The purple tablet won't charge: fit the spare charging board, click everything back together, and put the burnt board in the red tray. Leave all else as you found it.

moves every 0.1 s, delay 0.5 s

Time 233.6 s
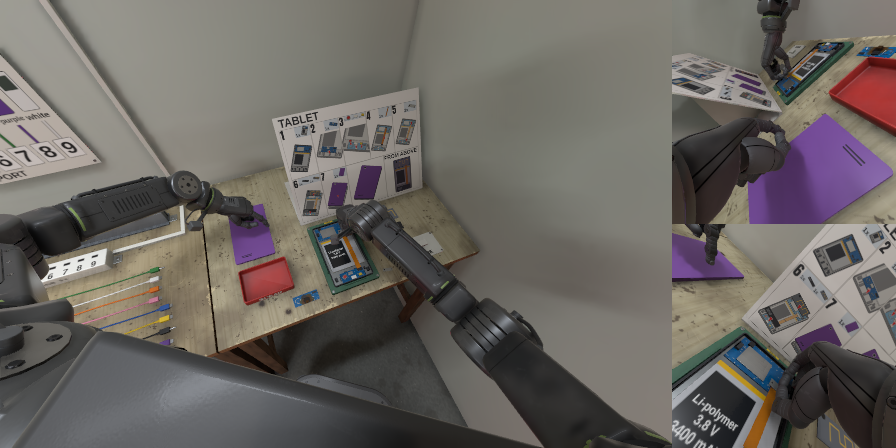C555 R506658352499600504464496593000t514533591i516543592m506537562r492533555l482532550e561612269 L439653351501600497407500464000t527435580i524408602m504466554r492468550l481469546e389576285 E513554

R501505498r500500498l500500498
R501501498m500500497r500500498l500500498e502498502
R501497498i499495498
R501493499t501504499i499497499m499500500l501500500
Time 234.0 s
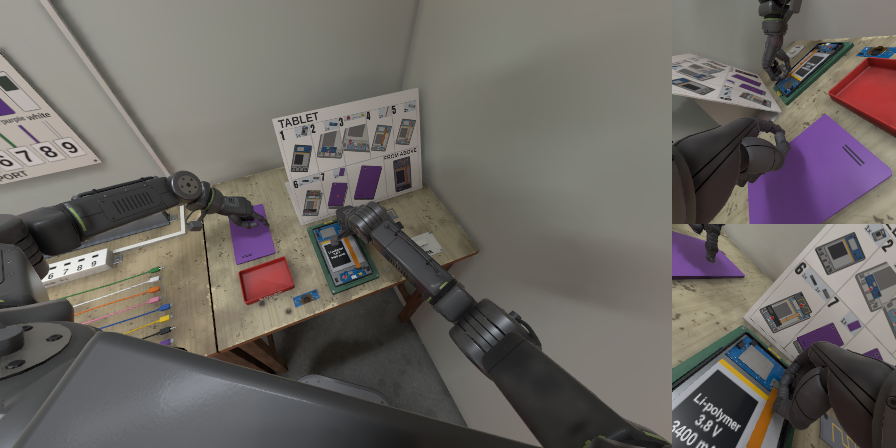C555 R505659353498600505464495593000t514533589i516542590m506537560r492534554l483533548e561612269 L439653351501600497407500464000t527435580i524408602m504466554r492468550l481469546e389576286 E513554

R501490499t501499500i498503500m500500504r499500503l500500502
Rt500496501i497507501m500500505l500500503
R501494498i498507501m500500505r500500503
Rr500500502
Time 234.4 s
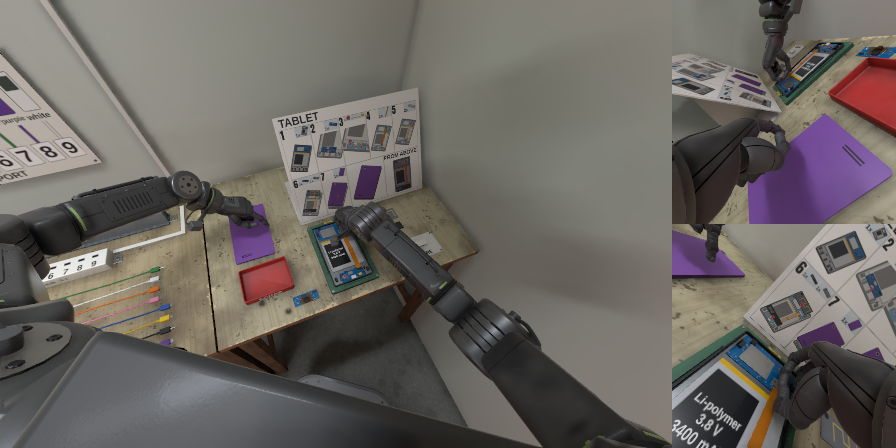C555 R506659352498600504464495593000t514534589i518541590m506537556r492534551l482533546e561612270 L438653351501600497407500464000t527435580i524408602m504466554r492468550l481469546e389576286 E513554

Rm500500502r500500502l500500501
Rl500500501
hold
R503497497l500500501
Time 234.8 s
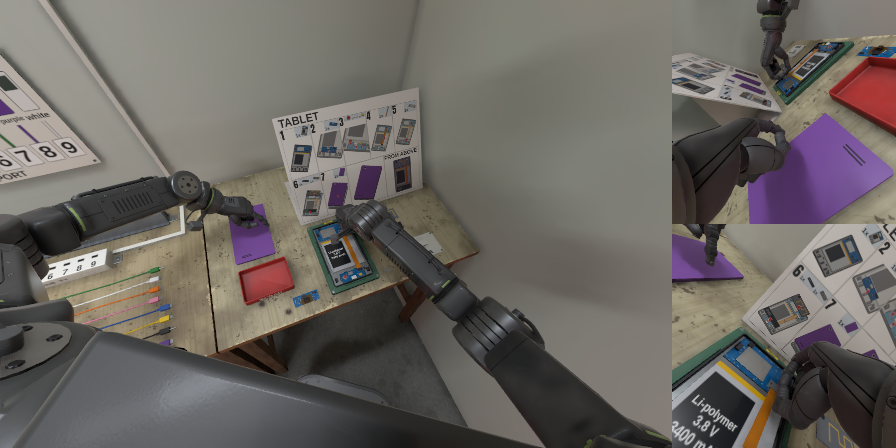C555 R506657352499600504464496593000t514532590i516545591m506537560r491533553l482533548e562611270 L439653351501600497407500464000t527435580i524408602m504466554r492468550l481469546e389576285 E513554

R507493493
R516491485t501499500i500502500
R527491475
R537493466
R543496461t500499500
